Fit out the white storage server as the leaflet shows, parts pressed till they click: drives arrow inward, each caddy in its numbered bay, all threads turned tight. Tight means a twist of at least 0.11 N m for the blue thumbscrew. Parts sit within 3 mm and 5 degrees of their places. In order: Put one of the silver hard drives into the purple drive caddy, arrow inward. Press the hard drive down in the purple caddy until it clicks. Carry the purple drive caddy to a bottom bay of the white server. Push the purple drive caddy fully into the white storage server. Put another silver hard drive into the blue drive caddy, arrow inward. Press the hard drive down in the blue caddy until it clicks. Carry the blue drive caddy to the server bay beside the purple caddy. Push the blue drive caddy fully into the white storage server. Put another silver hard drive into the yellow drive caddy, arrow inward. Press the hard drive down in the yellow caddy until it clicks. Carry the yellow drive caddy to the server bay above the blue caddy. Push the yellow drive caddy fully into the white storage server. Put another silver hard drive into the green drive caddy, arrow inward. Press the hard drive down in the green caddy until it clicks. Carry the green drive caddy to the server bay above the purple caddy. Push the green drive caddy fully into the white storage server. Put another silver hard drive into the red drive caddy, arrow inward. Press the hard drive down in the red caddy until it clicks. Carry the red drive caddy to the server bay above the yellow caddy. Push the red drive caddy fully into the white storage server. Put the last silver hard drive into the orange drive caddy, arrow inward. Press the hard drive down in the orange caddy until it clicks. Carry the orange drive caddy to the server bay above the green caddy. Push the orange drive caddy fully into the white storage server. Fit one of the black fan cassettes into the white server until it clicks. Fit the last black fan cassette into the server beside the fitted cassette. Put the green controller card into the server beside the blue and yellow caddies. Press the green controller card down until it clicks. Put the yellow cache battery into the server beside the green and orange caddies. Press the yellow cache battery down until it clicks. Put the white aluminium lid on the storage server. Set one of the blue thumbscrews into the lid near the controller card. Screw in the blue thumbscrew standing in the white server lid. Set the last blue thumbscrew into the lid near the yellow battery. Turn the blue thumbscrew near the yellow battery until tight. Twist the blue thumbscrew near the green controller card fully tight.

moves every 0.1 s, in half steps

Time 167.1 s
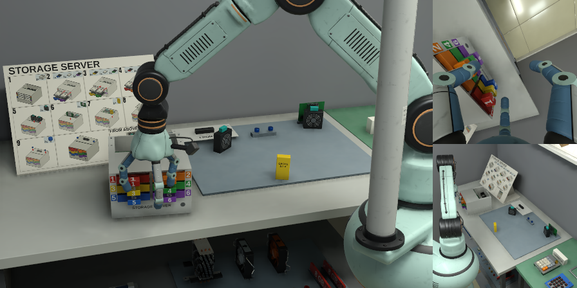C526 R467667529498600502434500425096t500444647i549528647m451528647e540553527

hold
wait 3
R499500504t500498500
R499500506
hold
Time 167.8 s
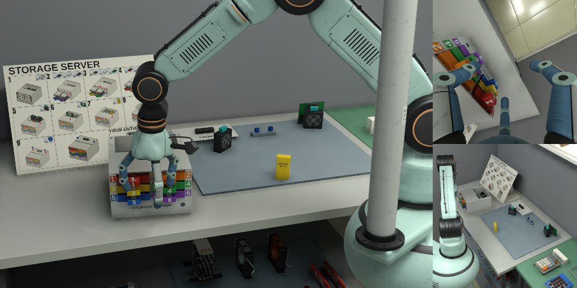C526 R467667529498600502434500425096t500445647i549528647m451528647e539553528

hold
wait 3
R502500489t500510500i490494500m510494500
R507496478500500500500
R513474495500506500500t500510500i490494500m510494500
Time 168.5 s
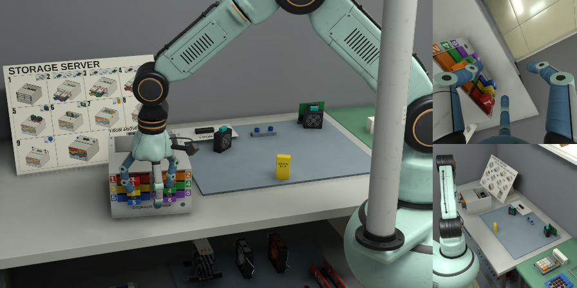C526 R468667527498600502433500425081t500452647i542524647m458524647e540552527

R519452526498516500500t500511500i489494500m510494500
R530450563498526499500t500512500i489494500m511494500
R536464588500534498500t500512500i489494500m511494500
R537482602500538500500t500512500i489494500m511494500
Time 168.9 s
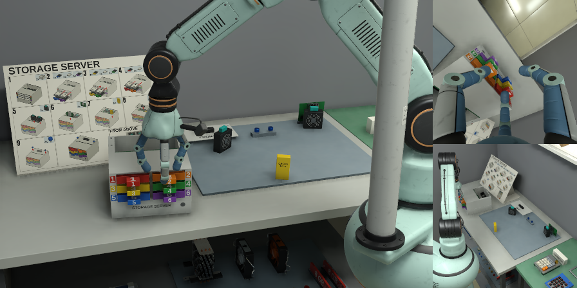C526 R474658539498600501421499439054t500465647i530517647m469518647e547546532

R539494608500540500500t500505499i494497499m505497499
R539500608500540498500t500505500i496498500m504498500
R539500608500540498500t500505499i494496498m506496498
R539500608500540500500t500511497i487493495m513492495
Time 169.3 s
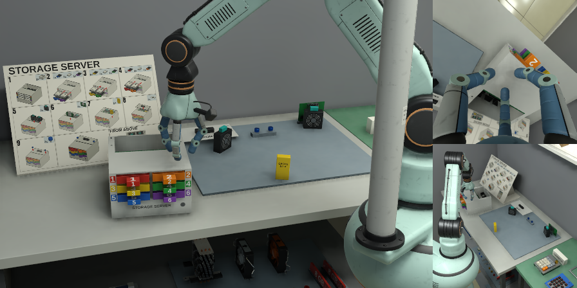C526 R481657559499600501408499461040t500472647i524514647m475514647e552544542

R541500609500540500500t500503499i496498499m504497499
R541500607500540498500t500497501i504502502m497502502
R539502608500540498500i507504503
R539506608500540500500
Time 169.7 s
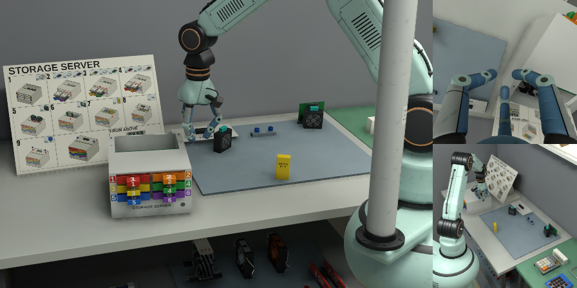C526 R491657586499600500400499495034t500474646i521512646m479512646e556545552

R539510608502540500500m498501500
R538520606502540500500
R538530604500540498500
R537534602500538498500
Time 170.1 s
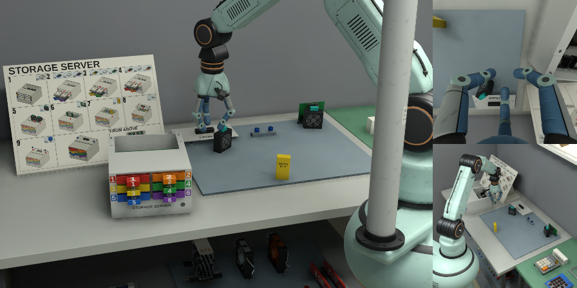C526 R500661609500600500403500525037t500473647i523513647m477513646e557550564

R537534602502538500500
R536532596502536500500
R532530591502534500500
R522522567502524500500
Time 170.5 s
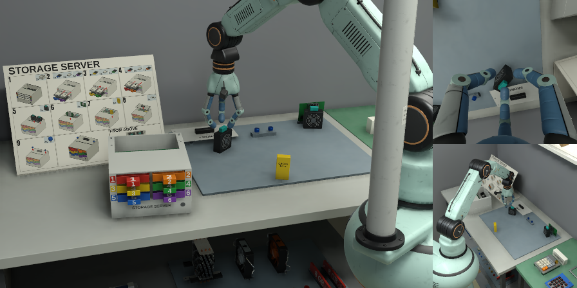C526 R508668631500600500414500551037t500473647i523513647m477513646e558559576

R514514540502514500500
R507506519
R503502505500502500500
hold
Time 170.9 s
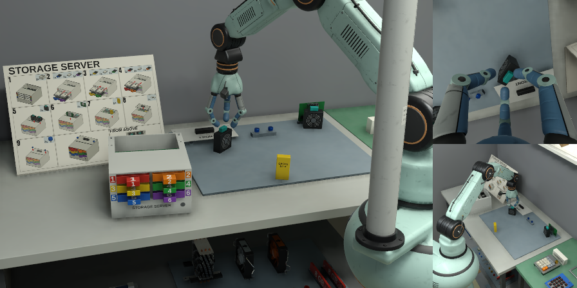C526 R510670636500600500417500556037t500473647i523513647m477513646e558562579

hold
hold
R498506507500502500500
R497514511
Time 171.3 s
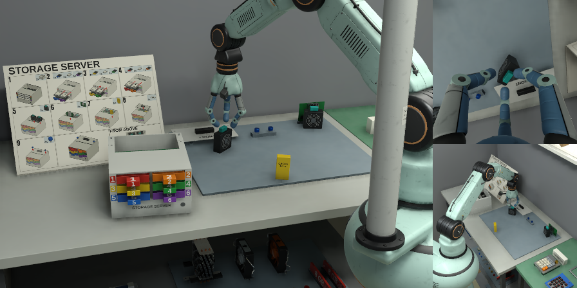C526 R510671637500600500418500557037t500473647i523513647m477513646e558563580

R498520509
R499520504
R500518500
R500514500
